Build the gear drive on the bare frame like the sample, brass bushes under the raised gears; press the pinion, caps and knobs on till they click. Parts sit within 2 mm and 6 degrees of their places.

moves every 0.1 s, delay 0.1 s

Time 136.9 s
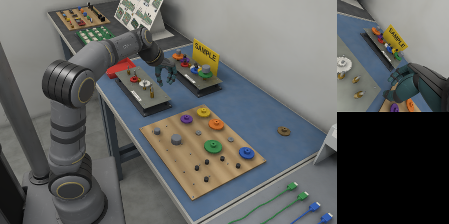C539 R500644456499600496583503556022t513522605i520556605m506556605e447588371

R555514448501504499500
R555514448501504499500
R555514448501504500500
R555514447501503500500
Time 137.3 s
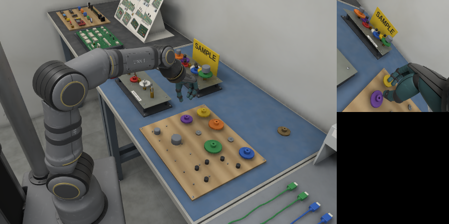C539 R517649439500600497585502553022t513522605i520556605m506556605e443587368

R555514447501503500500
R555514447501503500500
R555514447500504499500
R555514448500504499500
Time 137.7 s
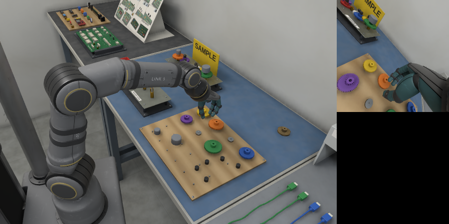C539 R535653422499600499587501550022t513522605i520556605m506556605e449588366

R554514448501504499500
R553514450e536512481
R550513452501503500500
R540511461
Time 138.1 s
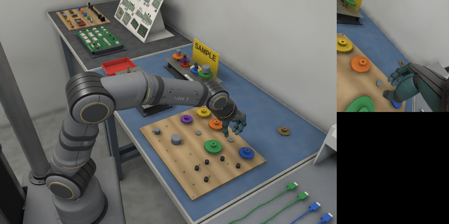C539 R552658406500600499588500547022t513522605i520556605m506556605e459590362

R529508471500502500500
R517505484500501499500
R508502492
hold
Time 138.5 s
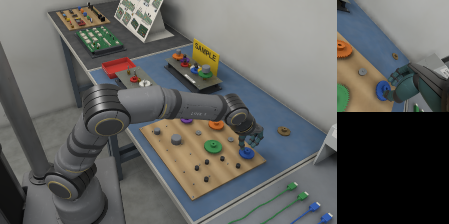C539 R562661397500600500589500545022t513522605i520556605m506556605e468594357

hold
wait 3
R499500501
hold
hold
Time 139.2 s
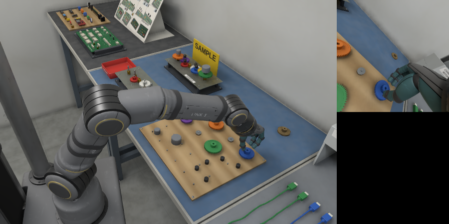C539 R562661396500600500589500545022t513522605i520556605m506556605e468594357

hold
hold
R501505500
R501509500t500503500i500497500m500497500
R500513500t500505500i500494500m500495500
